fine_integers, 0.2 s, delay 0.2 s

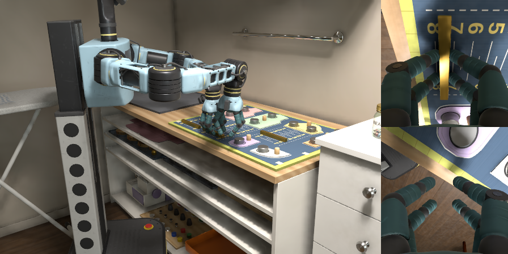R 468 -242 83, -10 6 -99, 87 -47 -12, 22, tips 18 -19 131, 19 19 131, -19 19 131, -19 -19 131. L 440 -67 29, 0 0 -100, 87 49 0, 7, tips 19 12 130, 19 -12 130, -19 -12 131, -19 12 131. Base. Camera 245 -1481 506, 7 95 -31, 100 -8 -4
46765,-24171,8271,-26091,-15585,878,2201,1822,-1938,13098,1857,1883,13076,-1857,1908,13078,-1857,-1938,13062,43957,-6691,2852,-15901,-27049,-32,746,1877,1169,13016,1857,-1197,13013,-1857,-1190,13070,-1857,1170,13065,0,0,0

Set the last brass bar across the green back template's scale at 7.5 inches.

46762,-24188,8267,-26089,-15582,876,2201,1820,-1944,13095,1857,1963,13081,-1857,1943,13075,-1857,-1974,13068,43988,-6690,2674,-15904,-27071,-23,1716,1877,1580,13042,1857,-1717,13036,-1857,-1687,13099,-1857,1677,13104,-3,1,0
